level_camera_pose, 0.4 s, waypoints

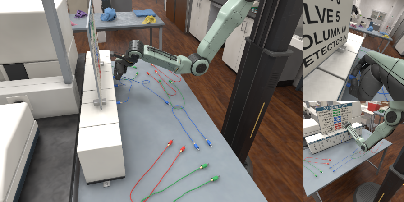R -197 572 1016, -36 93 -8, -21 0 98, 0, tips 20 43 128, 25 67 132, 8 54 76, -14 51 68. Base. Camera 680, 0 58 81, 100 0 0
R451643504464593492479500598000t500500500i500500500m500500500r500500500 B500500500

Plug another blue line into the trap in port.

R449643503464593492478500598000t500499500i499501500m500500501
